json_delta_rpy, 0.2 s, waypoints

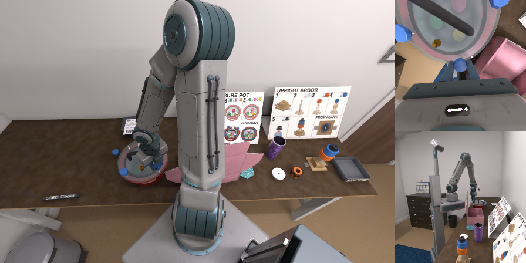R 355 -51 169, 0 1 -100, -8 -100 -1, 31. Base. Head -47 50. Camera -7 94 820, 43 -47 -77, -73 -68 1

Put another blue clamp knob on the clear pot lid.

{"arm": {"position": {"x": -0.2, "y": 0.1, "z": -6.6}, "rotation": {"roll": -0.1, "pitch": -0.1, "yaw": 0.0}, "grip": 0.00}, "base": {"forward": -0.1, "left": 0.0, "turn_left": 0.0}}
